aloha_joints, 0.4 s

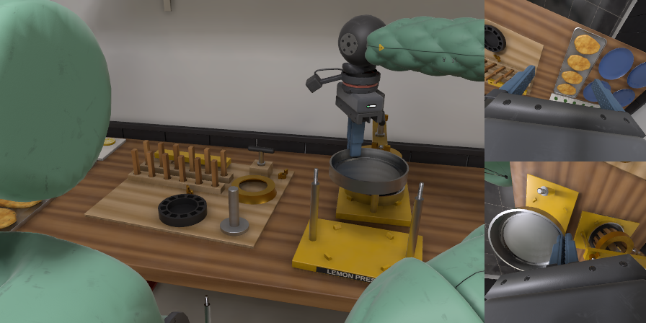R joints 132 57 -123 112 -69 86 -61, 695 -334 207, 0 0 -100, 95 31 0, 3. L joints 117 61 -92 105 108 -107 47, 696 376 317, 0 0 -100, 0 100 0, 110. Torso joints 551. Camera -158 -247 582, 89 14 -43, 14 -99 -2
[2.038, 1.060, -1.606, 1.829, 1.891, -1.865, 0.812, 1.00, 2.308, 0.993, -2.145, 1.949, -1.203, 1.493, -1.061, 0.03, 0.551]

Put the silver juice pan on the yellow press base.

[2.038, 1.061, -1.605, 1.832, 1.891, -1.865, 0.813, 1.00, 2.170, 1.017, -2.156, 1.996, -1.325, 1.394, -1.024, 0.00, 0.551]
